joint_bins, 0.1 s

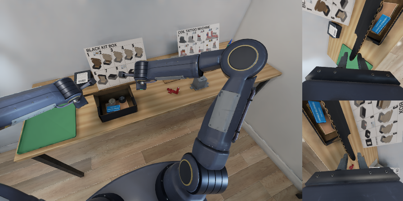R joints 17 32 43 105 96 -50 -6, 567 -158 241, 61 -8 -79, 76 -25 60, 30. L joints 14 32 40 105 96 -51 -4, 565 153 240, 60 10 -79, -75 -26 -60, 30. Torso joints 538. Base. Camera 45 -27 746, 58 -22 -78, -36 -93 0

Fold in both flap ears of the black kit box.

127 129 127 129 128 126 136 23 127 128 127 130 127 127 138 23 128 128 128 128
